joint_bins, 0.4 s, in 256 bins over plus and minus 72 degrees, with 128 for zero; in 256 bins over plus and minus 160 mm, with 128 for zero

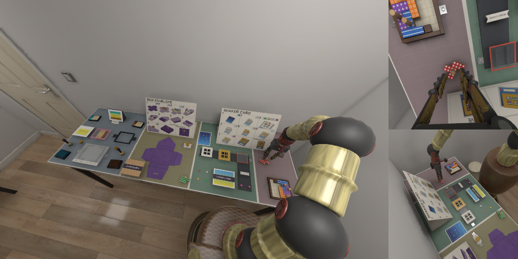R joints 25 20 41 81 0 38 -15, 562 -247 77, 0 0 -100, 18 98 0, 36. Torso joints 300. Base. Camera 54 202 926, 61 11 -79, 18 -98 0

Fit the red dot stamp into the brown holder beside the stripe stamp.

128 130 129 127 127 125 129 51 128 128 128 128
